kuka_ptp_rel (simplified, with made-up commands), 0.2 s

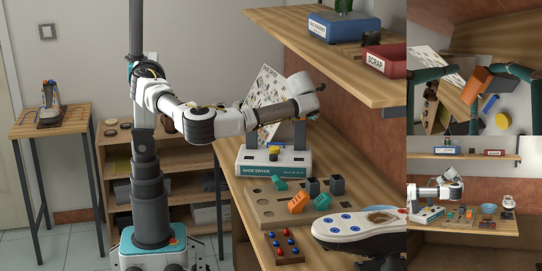R joints 85 67 -77 87 -47 65 -64, 614 -189 219, 19 78 -60, -18 -57 -80, 60, tips 0 -36 199, 32 18 199, -32 18 199. Torso joints 275. Base. Camera 203 -1986 888, 2 92 -38, 100 -5 -5

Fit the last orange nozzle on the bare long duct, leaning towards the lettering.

PTP_REL {A1 0.54, A2 1.34, A3 0.73, A4 -1.06, A5 1.32, A6 2.54, A7 -0.01}
GRIP(59.7)
